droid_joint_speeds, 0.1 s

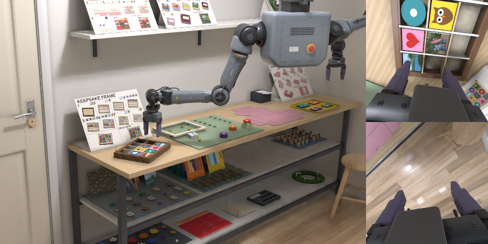R joints -36 106 16 102 -66 9 111, 389 -532 303, 0 0 -100, 0 -100 0, 94. L joints 5 15 69 78 15 -93 52, 187 705 92, 0 1 -100, 69 73 1, 66. Torso joints 668. Base. Camera -2294 1259 908, 92 -27 -28, -28 -96 1

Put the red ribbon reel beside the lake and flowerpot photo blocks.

[0.00, 0.00, 0.00, 0.00, 0.00, 0.00, 0.00, 0.00, -0.19, -0.58, -0.46, 0.75, 0.05, -0.12, 0.02, 0.30, 0.000, 0.000, 0.000, 0.00]
